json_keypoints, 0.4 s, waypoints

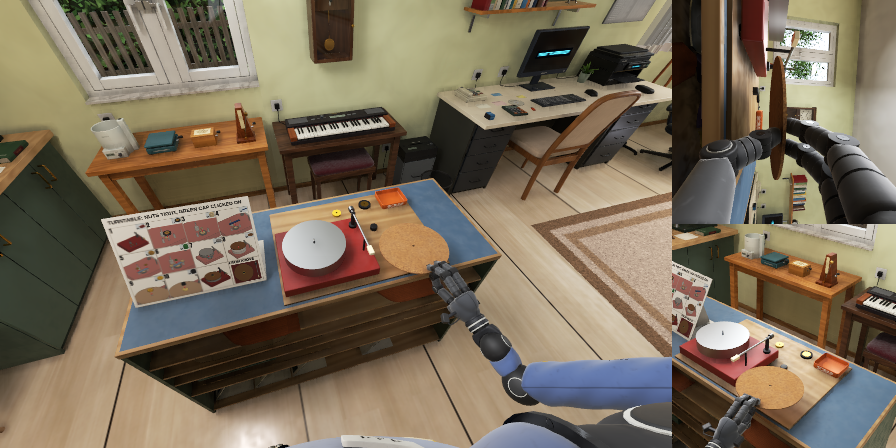R 598 -392 947, 93 33 12, -12 -4 99, 0, tips 0 -14 175, 15 7 177, -15 7 177. Base. Head -7 46. Camera 133 -19 1681, 69 -8 -72, -12 -99 -1
{"arm": {"points": [486.1, -432.0, 931.8, 599.5, -391.6, 936.9, 597.1, -392.5, 956.7], "thumb": [0.0, -13.5, 175.5], "index": [15.2, 6.9, 176.9], "middle": [-15.2, 6.5, 177.3]}, "base": [0.0, 0.0, 0.000], "head": [-0.118, 0.799]}

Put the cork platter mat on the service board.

{"arm": {"points": [485.7, -430.8, 865.5, 599.3, -390.9, 867.6, 597.5, -391.7, 887.5], "thumb": [0.0, 10.9, 162.7], "index": [15.2, -12.9, 167.1], "middle": [-15.2, -13.9, 167.2]}, "base": [0.0, -0.1, 0.000]}
